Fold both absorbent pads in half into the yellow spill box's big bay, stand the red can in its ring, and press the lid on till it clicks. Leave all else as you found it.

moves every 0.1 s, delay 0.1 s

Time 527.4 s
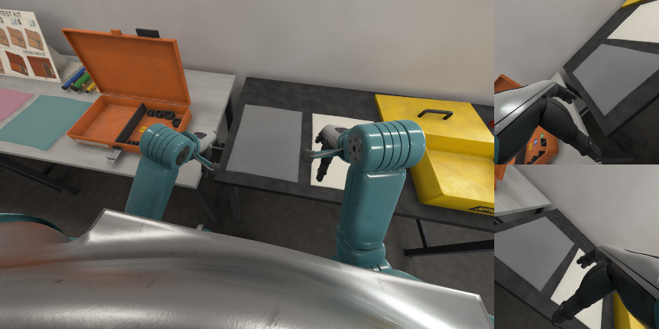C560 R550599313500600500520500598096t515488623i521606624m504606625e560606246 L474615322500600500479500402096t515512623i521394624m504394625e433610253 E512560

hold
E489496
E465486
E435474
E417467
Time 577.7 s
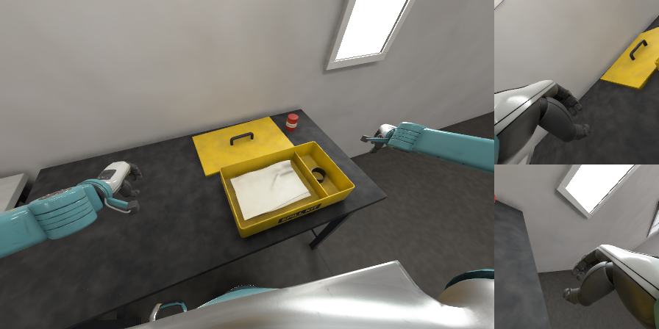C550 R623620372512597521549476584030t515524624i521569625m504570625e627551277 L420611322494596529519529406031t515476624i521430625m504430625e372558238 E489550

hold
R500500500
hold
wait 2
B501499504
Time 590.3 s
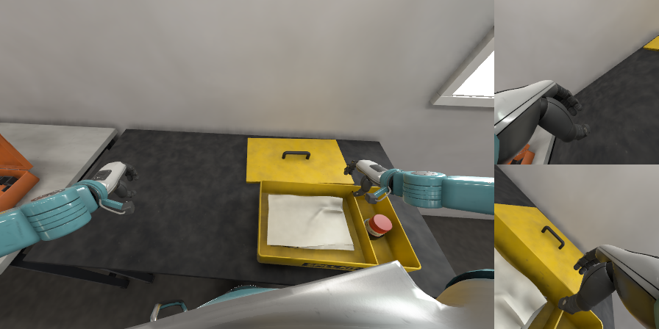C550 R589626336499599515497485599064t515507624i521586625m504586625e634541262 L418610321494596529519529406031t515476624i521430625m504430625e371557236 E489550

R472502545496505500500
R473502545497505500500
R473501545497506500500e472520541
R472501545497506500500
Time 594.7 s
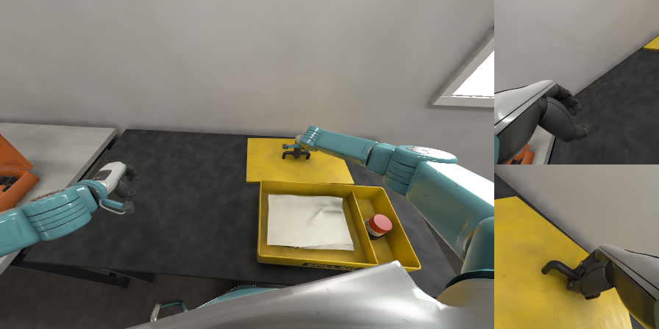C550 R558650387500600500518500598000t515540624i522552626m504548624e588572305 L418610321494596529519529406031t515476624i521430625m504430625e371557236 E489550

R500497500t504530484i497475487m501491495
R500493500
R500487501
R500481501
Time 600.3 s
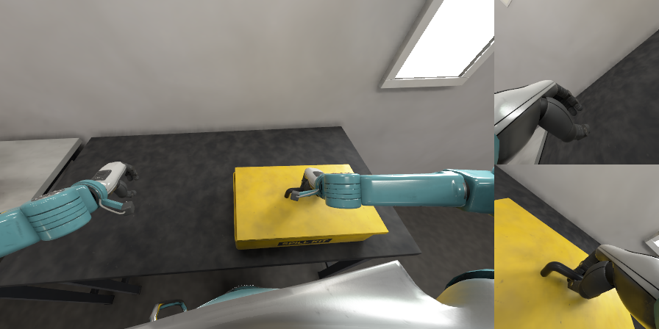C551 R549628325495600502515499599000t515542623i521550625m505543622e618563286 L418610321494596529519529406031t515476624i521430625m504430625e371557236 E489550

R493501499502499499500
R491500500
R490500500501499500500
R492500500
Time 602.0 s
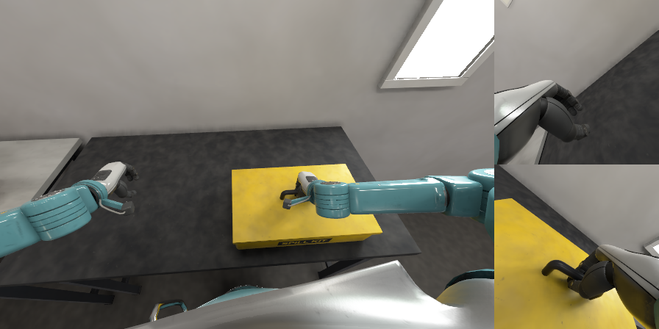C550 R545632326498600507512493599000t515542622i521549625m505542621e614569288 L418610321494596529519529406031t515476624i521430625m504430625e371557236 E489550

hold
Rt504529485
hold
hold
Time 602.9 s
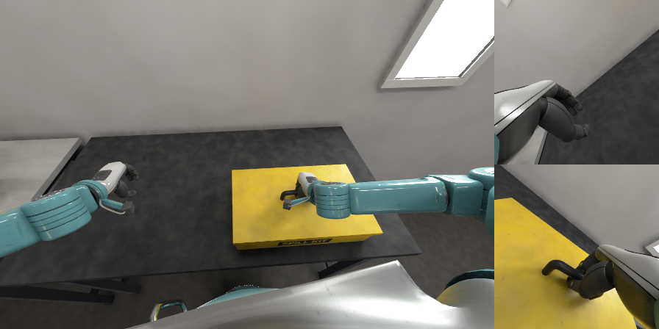C551 R545632325498600506512494599000t516542622i522549625m506543622e614568288 L418610321494596529519529406031t515476624i521430625m504430625e371557236 E489550

hold
R499500501t503522490i497483492m499496498
Rt501508497i499494497m500499499
R500500501t500499500i500501500m500501500
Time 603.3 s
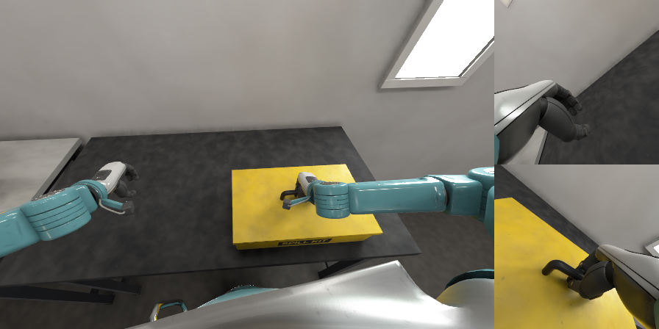C550 R545632325499600506512494599000t515542622i522549625m505543622e614568288 L418610321494596529519529406031t515476624i521430625m504430625e371557236 E489550

Rt500498500i500501500
Rt500498500i500502500m501502500
R500500500t500498500i500502500m501503500
R500496500t499494500i500507500m501508501
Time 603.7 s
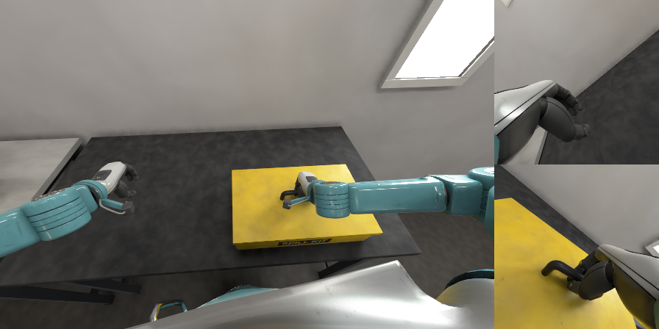C550 R545632325498600506512494599000t516540623i522551625m505544622e614568288 L418610321494596529519529406031t515476624i521430625m504430625e371557236 E489550

R500491500t499485501i501513500m500514502
R500484500t498477501i499516500m500523504
R500478499t499478501i499520500m499523503
R502473499t500484501i499517500
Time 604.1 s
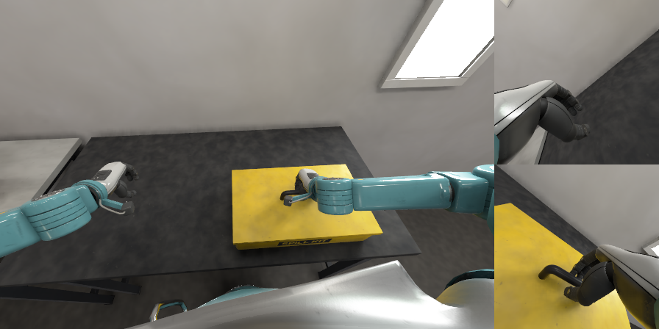C550 R545628325498600506512494599018t515527624i523563625m506557624e615566288 L418610321494596529519529406031t515476624i521430625m504430625e371557236 E489550

R504472501t500493500m499513500
R509472504t500499500m499508500
R515471507
R521472509
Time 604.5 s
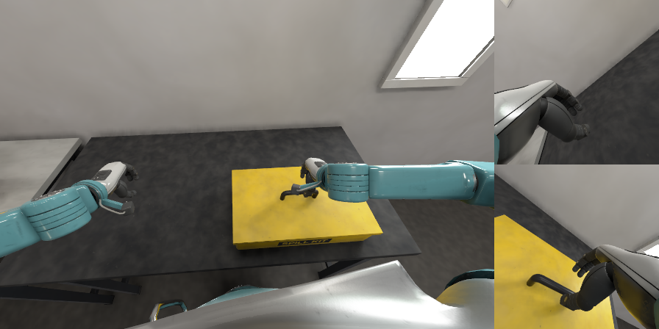C550 R548615326499600506512494599050t515513624i522579625m505578625e618561288 L418610321494596529519529406031t515476624i521430625m504430625e372557236 E489550

R522474509
R518481507
R512488505
R506494503
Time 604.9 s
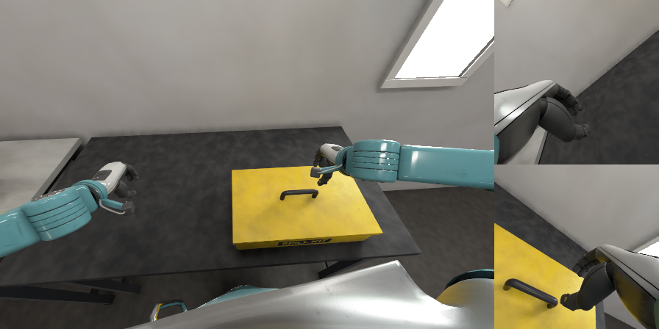C550 R556605330498600506512494599050t515514624i522579625m504579625e624552282 L418610321494596529519529406031t515476624i521430625m504430625e371557236 E489550

R502498501
hold
hold
hold
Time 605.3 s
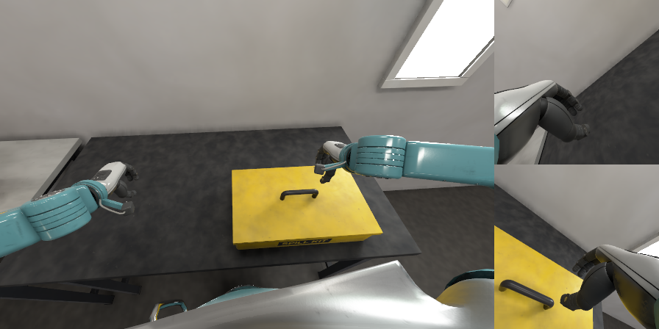C550 R557604330498600506512494599050t515514624i522579625m504579625e625551281 L418610321494596529519529406031t515476624i521430625m504430625e371557236 E489550

hold
hold
hold
hold
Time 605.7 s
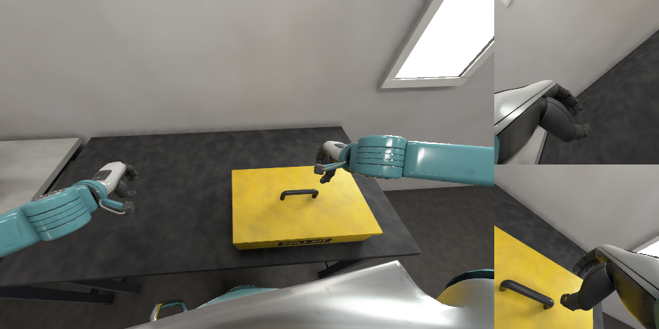C550 R557604330499600506512494599050t515514624i522579625m504579625e625551281 L418610321494596529519529406031t515476624i521430625m504430625e371557236 E489550

done
